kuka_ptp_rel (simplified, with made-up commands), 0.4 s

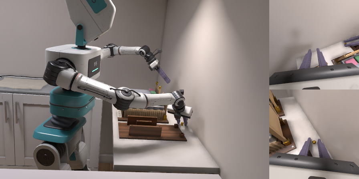R joints 72 -5 -68 37 -94 53 -40, 648 145 929, 23 63 -74, 94 -34 0, 32. L joints 131 86 -121 116 -107 60 35, 536 419 1104, 71 1 -71, 0 -100 0, 24. Torso joints 399. Base. Camera 518 -1215 1473, -12 96 -27, 98 15 10

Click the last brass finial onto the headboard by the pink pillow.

R: PTP_REL {A1 -0.02, A2 -0.11, A3 0.25, A4 -0.49, A5 0.37, A6 0.10, A7 -0.73}
R: GRIP(0.0)
